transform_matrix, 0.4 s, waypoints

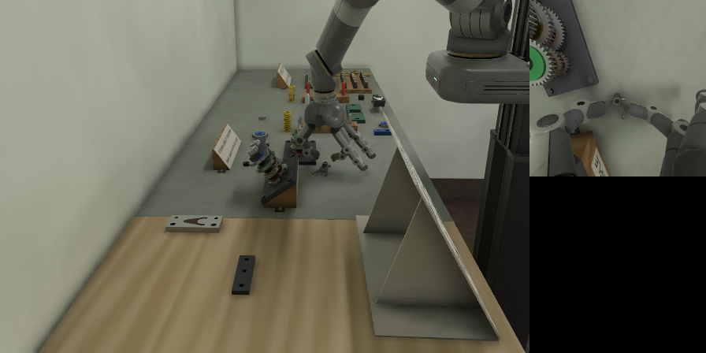R 428 -12 39, -3 -11 -99, -96 27 0, 33, tips 0 -30 158, 30 124 157, 0 27 161, -30 116 165. Base. Camera 411 1360 552, 13 -91 -38, -99 -13 -3
matrix: -0.271 -0.962 -0.030 0.428 -0.955 0.273 -0.114 -0.012 0.118 -0.002 -0.993 0.039; gripper: 0.033; thumb: 0.000 -0.030 0.158; index: 0.030 0.124 0.157; middle: 0.000 0.027 0.161; ring: -0.030 0.116 0.165
base: 0.000 0.000 0.000

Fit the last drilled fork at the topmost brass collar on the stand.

matrix: -0.336 -0.941 -0.038 0.426 -0.935 0.338 -0.111 -0.014 0.117 -0.002 -0.993 0.031; gripper: 0.022; thumb: 0.000 -0.025 0.158; index: 0.030 0.125 0.158; middle: 0.000 0.021 0.161; ring: -0.030 0.125 0.157
base: 0.000 0.000 0.001
